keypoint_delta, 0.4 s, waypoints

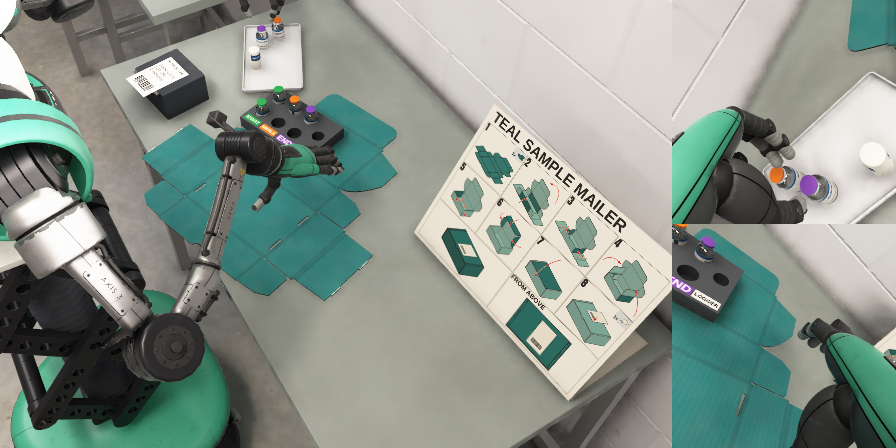R -86 1009 860, 0 100 0, 76 0 65, 96, tips 15 -36 106, 21 130 107, 4 130 108, -12 131 104, -30 123 86. L -185 1027 1414, 0 100 1, -99 0 10, 36, tips 15 -21 124, 23 -72 126, 6 -72 125, -10 -40 66, -21 -39 60. Base. Camera 1947, -1 79 61, 100 1 0

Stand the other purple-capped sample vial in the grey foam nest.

R500500500t500500500i500500500m500500500r500499500l499502498 L499543500495500501504500500t500500500i500500500m500500500l500500500 B500500500
